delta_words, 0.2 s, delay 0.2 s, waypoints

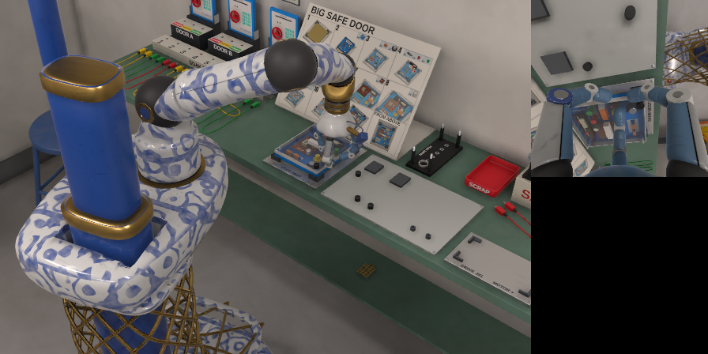R 150 1008 1368, 0 100 0, -99 0 -12, 24, tips 0 -20 132, 18 10 132, -18 10 132. Base. Camera 1061, -1 61 79, 100 2 0

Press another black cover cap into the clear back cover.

R right 54 down 15 away 5 tipright 1 open 1i500500500m500500500 B500500500
